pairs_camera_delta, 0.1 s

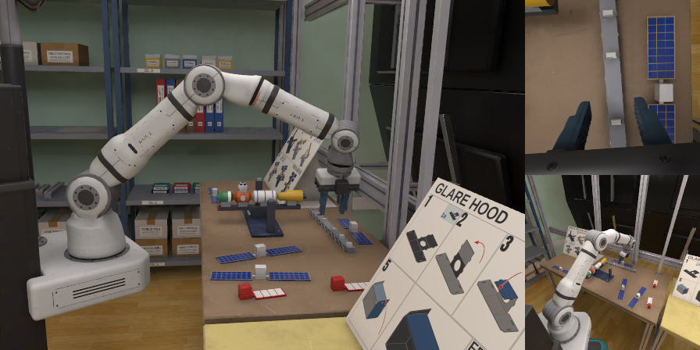R 194 95 1270, -7 86 50, 98 -2 18, 46. Base. Camera 429, 2 -98 -21

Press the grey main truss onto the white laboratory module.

position x=+0 y=+13 z=+9 rotation rx=+0.1 ry=+0.0 rz=+0.3 | base forward=+0 left=+0 turn_left=+0.0
